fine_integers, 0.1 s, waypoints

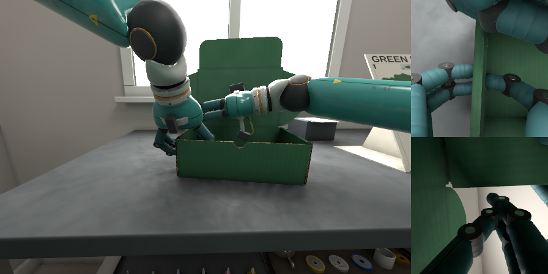R 598 78 115, 23 95 -20, -97 23 0, 0, tips 0 24 142, 12 18 156, -12 19 157. L 539 83 34, 55 -2 -84, -5 -100 0, 9, tips 0 14 129, 12 -12 129, -12 -13 129. Base. Camera 190 9 153, 97 9 -23, 9 -100 0
59751,7756,11530,-11585,14749,9534,0,0,2393,14165,1151,1759,15577,-1151,1872,15683,53949,8295,3359,29970,-690,8975,901,0,1357,12908,1152,-1248,12863,-1151,-1259,12886,0,0,0

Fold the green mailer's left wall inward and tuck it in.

59856,8034,10944,-11002,14255,9844,0,0,3361,13494,1152,1276,15493,-1152,1684,15502,53983,8239,3101,29988,-697,8950,75,0,-123,11783,1151,-126,12330,-1152,-238,12449,-12,-27,6
